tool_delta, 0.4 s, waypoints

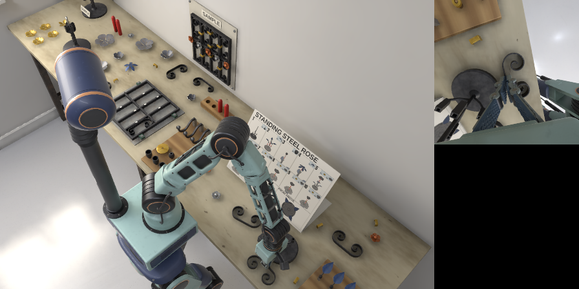R 174 1438 550, 0 100 0, -76 0 -65, 2. Base. Camera 1468, 0 80 60, 100 0 0

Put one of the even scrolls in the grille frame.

R454496449500500494498 B500500500
